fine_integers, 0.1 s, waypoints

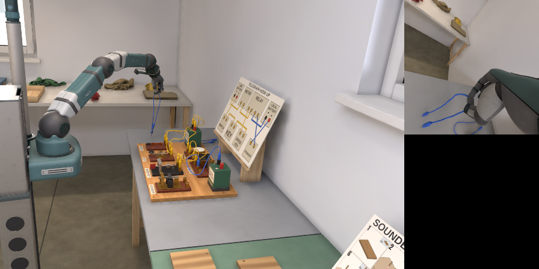R 626 499 270, 7 -4 -100, 69 72 2, 0, tips 18 39 107, 19 52 108, 7 44 66. Base. Camera 38 -1443 755, 39 86 -33, 92 -39 7
62639,49901,26951,11353,28401,-138,0,1764,3878,10693,1908,5156,10805,670,4405,6630,0,0,0

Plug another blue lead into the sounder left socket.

63383,49779,29059,11702,28337,67,0,1779,4279,10479,2015,4830,10569,668,4375,6613,14,0,6
